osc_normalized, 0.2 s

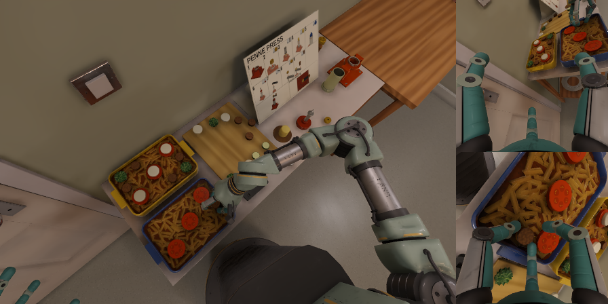R 440 30 65, 4 47 -88, 90 36 23, 43, tips 0 -30 147, 24 14 146, -27 15 146. L 442 462 247, 57 -74 -34, -81 -58 -9, 142, tips 0 82 147, 71 -41 147, -71 -41 147. Base. Camera 336 96 840, 29 -25 -92, -50 -86 7

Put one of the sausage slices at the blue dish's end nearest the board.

[0.000, -0.001, 0.043, 0.000, 0.000, 0.000, 0.39, 0.000, 0.000, 0.000, 0.000, 0.000, 0.000, 0.000, 0.000, 0.000, 0.000, 0.000, 0.000, 0.000, 0.000, 0.000, -1.00, 0.000, 0.000, 0.000, 0.000, 0.000, 0.000, 0.000, 0.000, 0.000, 0.000, 0.000, 0.000]
